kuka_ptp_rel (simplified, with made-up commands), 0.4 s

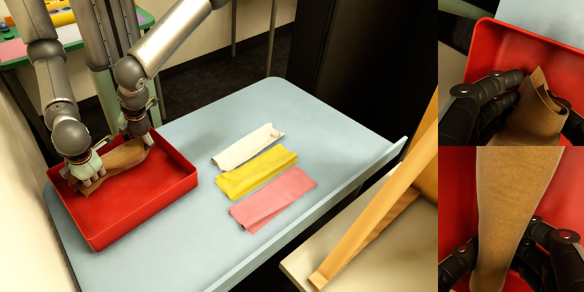R joints -8 0 10 98 -7 -112 -22, 320 -298 58, -39 0 -92, 88 31 -37, 17, tips 0 -36 145, 23 5 147, 0 -1 146, -23 -3 146. L joints 60 -13 -111 65 -70 0 8, 276 -126 69, -37 1 -93, 88 31 -35, 17, tips 0 37 145, 23 3 145, 0 2 145, -23 0 147. Torso joints 919. Base. Camera 984 -319 714, -58 41 -70, 60 80 -2

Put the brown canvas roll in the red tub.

R: PTP_REL {A1 1.58, A2 0.36, A3 -0.41, A4 -3.08, A5 0.08, A6 1.45, A7 0.36}
R: GRIP(13.7)
L: PTP_REL {A1 -0.72, A2 -1.23, A3 -1.15, A4 -4.75, A5 0.80, A6 1.74, A7 -3.04}
L: GRIP(15.4)
